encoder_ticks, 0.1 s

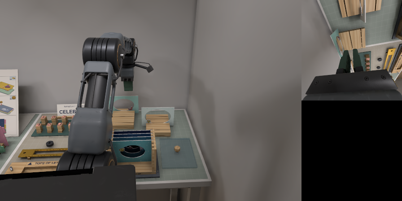R joints 10 40 67 0 73 -96, 611 -99 186, 0 0 -100, -100 6 0, 11. Torso joints 516. Camera -345 -112 632, 88 -8 -48, -9 -100 0
2163,2499,2816,2045,2877,951,11,516

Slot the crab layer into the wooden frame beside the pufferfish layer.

2155,2621,2620,2046,2946,959,11,516
